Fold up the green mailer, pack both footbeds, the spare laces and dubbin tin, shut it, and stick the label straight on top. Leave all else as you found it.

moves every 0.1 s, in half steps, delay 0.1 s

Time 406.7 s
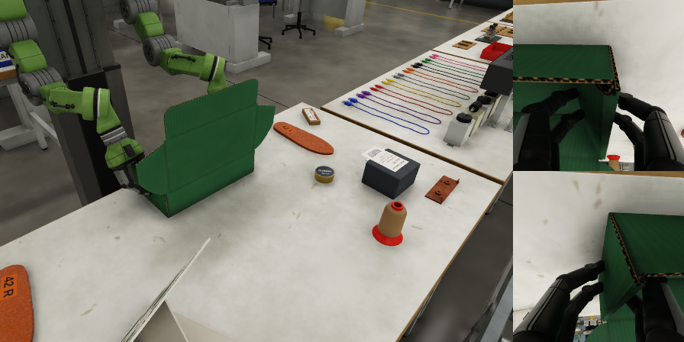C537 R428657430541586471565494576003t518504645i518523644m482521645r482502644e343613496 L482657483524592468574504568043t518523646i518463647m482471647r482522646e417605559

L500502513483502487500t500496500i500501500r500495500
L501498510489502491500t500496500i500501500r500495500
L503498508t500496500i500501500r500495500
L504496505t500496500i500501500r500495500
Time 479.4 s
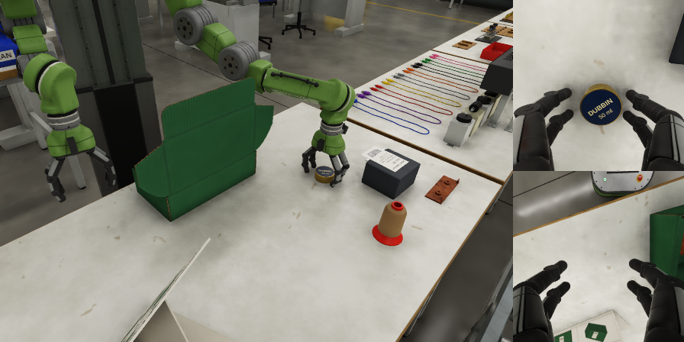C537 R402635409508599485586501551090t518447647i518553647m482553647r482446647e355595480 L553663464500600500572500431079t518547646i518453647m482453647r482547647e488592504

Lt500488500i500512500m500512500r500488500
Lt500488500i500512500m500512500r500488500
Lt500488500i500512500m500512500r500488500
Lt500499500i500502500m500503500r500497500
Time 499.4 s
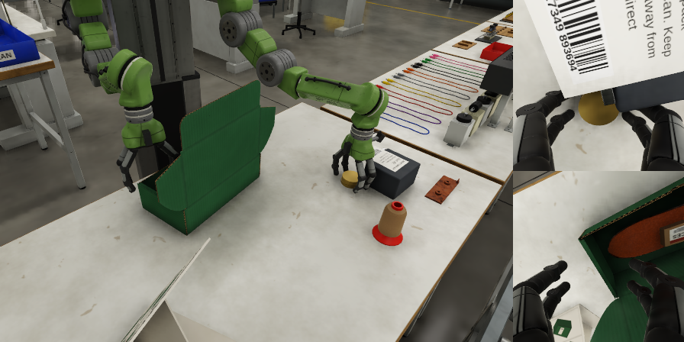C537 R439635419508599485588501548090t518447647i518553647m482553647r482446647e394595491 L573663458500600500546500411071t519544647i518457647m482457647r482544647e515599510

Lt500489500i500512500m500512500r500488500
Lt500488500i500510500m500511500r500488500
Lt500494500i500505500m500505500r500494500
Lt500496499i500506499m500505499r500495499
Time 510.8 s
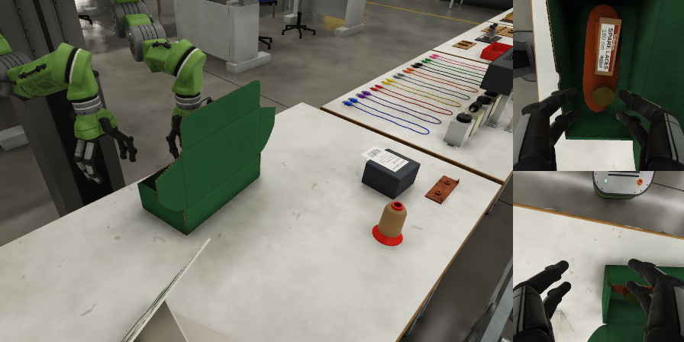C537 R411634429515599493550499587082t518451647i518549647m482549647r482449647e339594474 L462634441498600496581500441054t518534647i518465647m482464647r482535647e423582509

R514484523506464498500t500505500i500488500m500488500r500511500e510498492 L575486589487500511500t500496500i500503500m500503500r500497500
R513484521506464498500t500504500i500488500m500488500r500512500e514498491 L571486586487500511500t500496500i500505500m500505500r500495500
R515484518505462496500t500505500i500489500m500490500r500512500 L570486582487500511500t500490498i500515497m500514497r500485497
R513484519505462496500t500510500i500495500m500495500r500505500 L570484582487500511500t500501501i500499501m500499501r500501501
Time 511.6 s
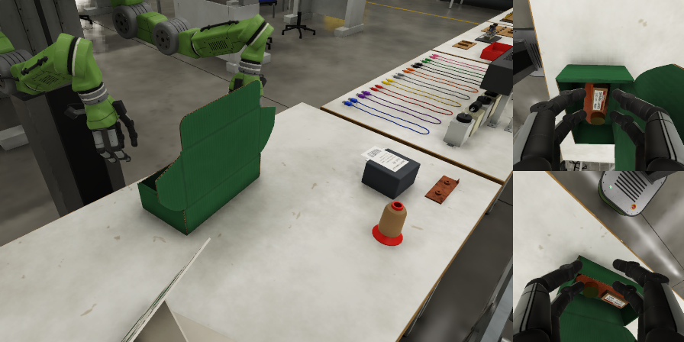C537 R417628438520598509499491600041t518470647i518528647m482528646r482471647e343592472 L491628475482595476581500441038t518527647i518473646m482473647r482527646e437583530

R512486521504464492500t500510499i500490498m500490498r500510498e510500492 L570486582486500509500
R513484519503464490500t500501500i500500501m500501500r500501500e510496492 L569484574486500509500
R513482519503464490500t500499501i500504501m500505501r500497501e512492492 L568484544490500508500
R513484519503464490500t500496501 L570484506493500504500
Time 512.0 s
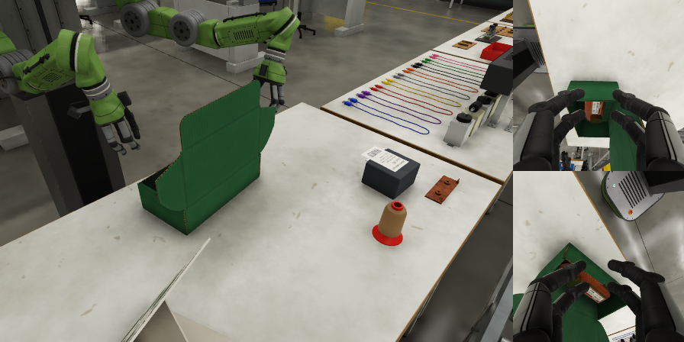C537 R420625442522596516473490596029t518476646i518521645m482520645r482479645e345591471 L505625491475591466581500441039t518527647i518472647m482472647r482528646e449578538

R513486519503466490500m500504501 L567484467
R510486516502468489500i500502500r500498500 L563484443
R510486516502468487500 L541486448
R510486516504466486500 L516492473
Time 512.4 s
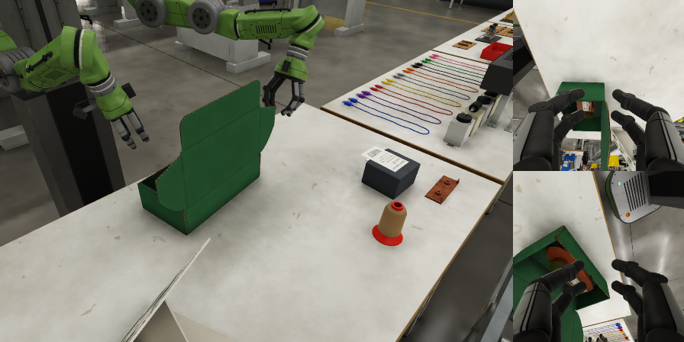C537 R424622447524594524450491586039t518472647i518527647m482528647r482473647e347590470 L520623488472589464580501440039t518527647i518472647m482472647r482528646e464567534

R511484520504466486500
R509482520501466485500 L496498499499498498500
R509486514501466485500
R511488501502468487500
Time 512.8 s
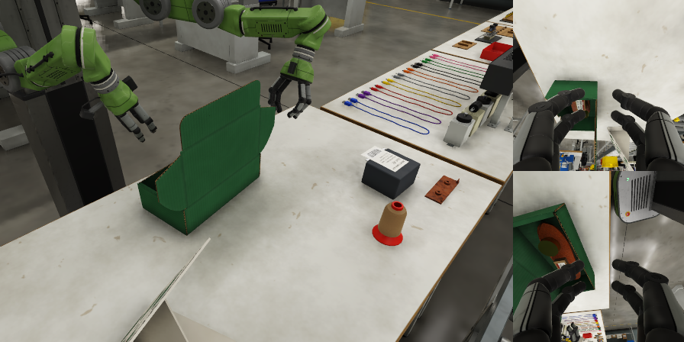C537 R426619450526591531430496571040t518472647i518528647m482528647r482472647e348589469 L522622484473589464581500441039t518527647i518472647m482472647r482528646e466564532

R508496468503478490500 L496498499
R503502429
R499508399
R498510389 L496498499
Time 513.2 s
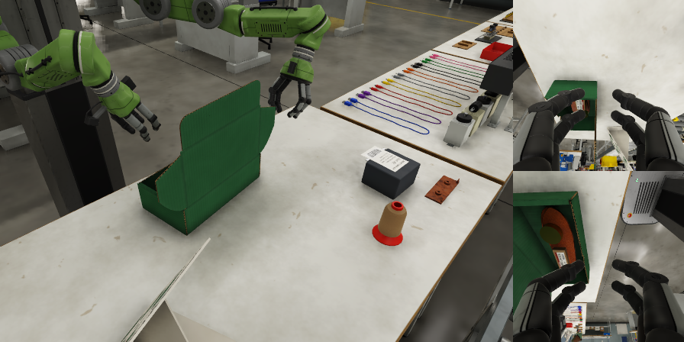C537 R428618445527589537419499559040t518472647i518528647m482528647r482472647e352586464 L522622485473589463581500441039t518527647i518472647m482472647r482528646e466564532

R497512385
R496512383497500499500
R496510383
R498510382
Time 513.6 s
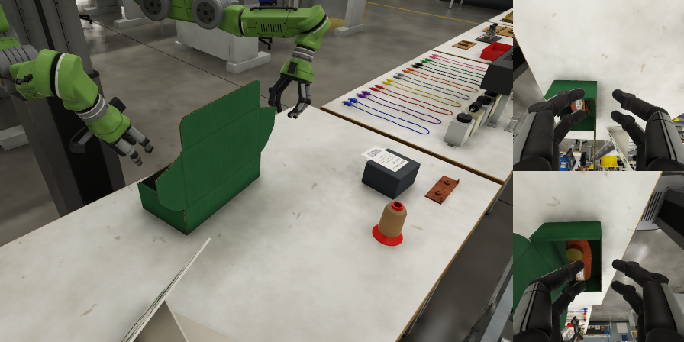C537 R429620421527589538419499559040t518472647i518528647m482528647r482472647e359582452 L522622484473589463581500441039t518527647i518472647m482472647r482528646e466564532

R498512382
R499512384
R512508392
R531500405
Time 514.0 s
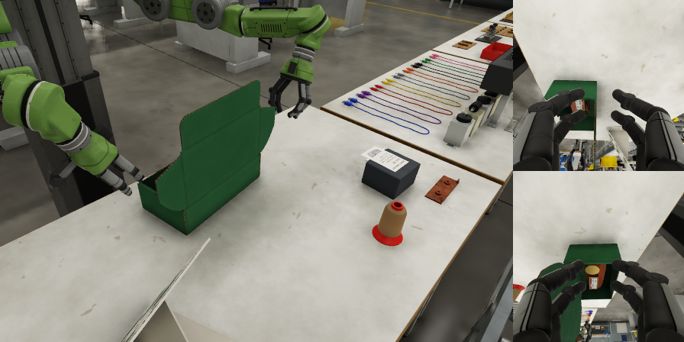C537 R429623397526589538419499558040t518472647i518528647m482528647r482472647e366577435 L522622484473589463581500441039t518527647i518472647m482472647r482528646e466564532

R557494426
R576488444
R572486463
R541490484
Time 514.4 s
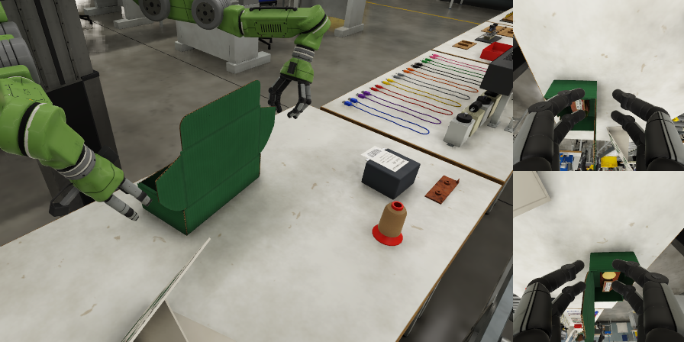C537 R440623381526588539419499558040t518472647i518528647m482528647r482472647e377566420 L522622484473589464581500441039t518527647i518472647m482472647r482528646e466564532

R512496498
hold
hold
hold
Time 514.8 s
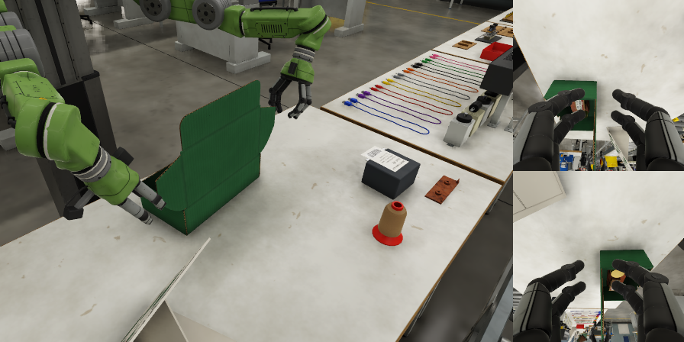C537 R445622378527589537419500559040t518472647i518528647m482528647r482472647e381563417 L523622484473589463581500441039t518527647i518472647m482472647r482528646e466564532

hold
R498500505 L496498499
R498500507
hold
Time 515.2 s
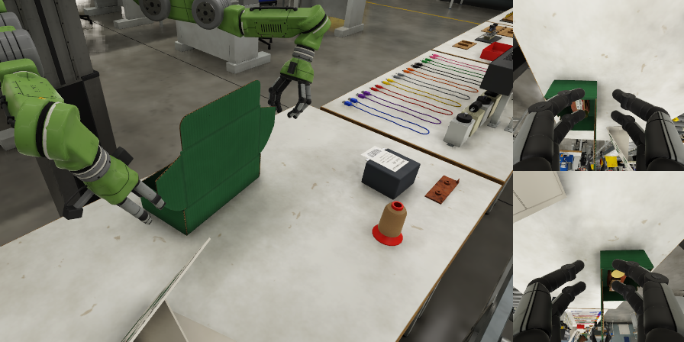C537 R445622379527589537419500559040t518472647i518528647m482528647r482472647e381563417 L522622484473589463581500441039t518527647i518472647m482472647r482528646e466564532

hold
hold
R507504521t500502500i500498500m500498500r500502500 L480504484t500498500i500502500m500502500r500498500
R520510540t500508500i500492500m500492500r500508500 L465512465t500492500i500508500m500508500r500492500
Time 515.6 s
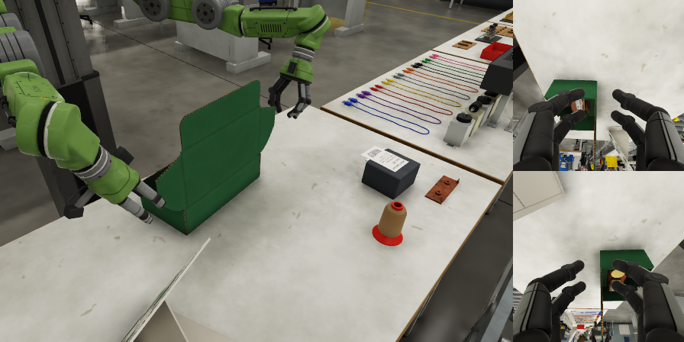C537 R445622379527589537419500559040t518472647i518528647m482528647r482472647e381564418 L522622484473589463581500441039t518527647i518472647m482472647r482528646e465564532

R528514550t500503500i500498500m500498500r500502500 L455516456t500497500i500502500m500502500r500498500
R528512550t500505499i500492498m500492498r500508498 L458514457t500494499i500509498m500509498r500491498
R528514550t500502500i500498500m500498500r500502500 L458514457t500498500i500502500m500502500r500498500
R524512547501500502500t500505500i500496500m500496500r500504500 L459514461t500495500i500504500m500504500r500496500
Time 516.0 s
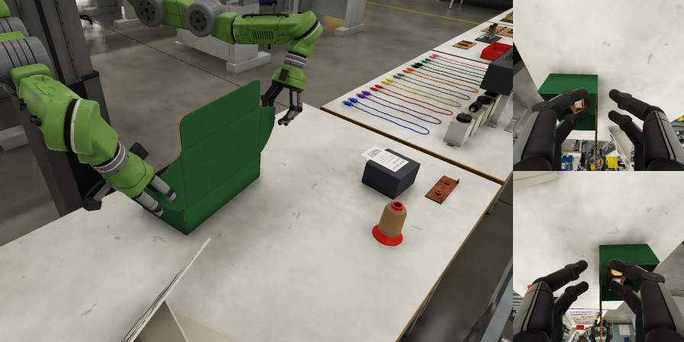C537 R451624387527589537419500559030t518477646i518523646m482523646r482477646e382568423 L515625476473589464581500441029t518522647i518477646m482477646r482523646e460569529

R515508531i500497501m500497501r500503501 L473508476i500503501m500503501r500497501
R505502513500500500500t500501500i500498500m500499500r500501500 Lt500498499i500503499m500504499r500497499
R499498503t500506498i500491497m500490497r500509497 Lt500490496i500515495m500515495r500486495
Rt500501500i500498500m500498500r500502500 Lt500498499i500503499m500503499r500497499
